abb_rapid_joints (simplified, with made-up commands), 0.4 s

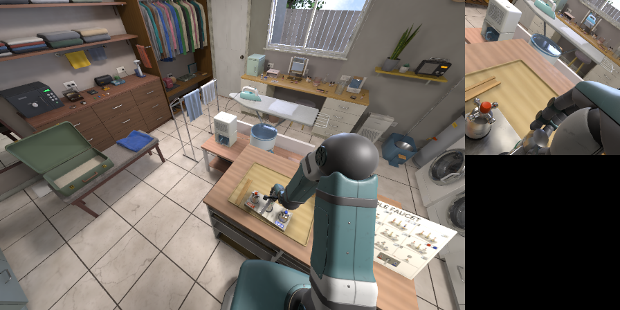R joints -14 37 134 -29 16, 491 131 172, 0 17 -98, 100 1 0, 19, tips 11 30 124, 24 63 126, 6 65 125. Torso joints 847. Base. Camera 16 199 941, 66 22 -71, 32 -95 0
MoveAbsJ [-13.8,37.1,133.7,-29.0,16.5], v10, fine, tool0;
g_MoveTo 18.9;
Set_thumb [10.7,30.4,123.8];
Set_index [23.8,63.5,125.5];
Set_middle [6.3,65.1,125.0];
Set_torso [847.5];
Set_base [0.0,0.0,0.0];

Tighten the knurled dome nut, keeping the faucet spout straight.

MoveAbsJ [-13.7,37.2,133.7,-29.0,17.3], v10, fine, tool0;
g_MoveTo 3.8;
Set_thumb [19.3,52.3,115.9];
Set_index [22.4,52.2,121.4];
Set_middle [5.3,53.0,120.0];
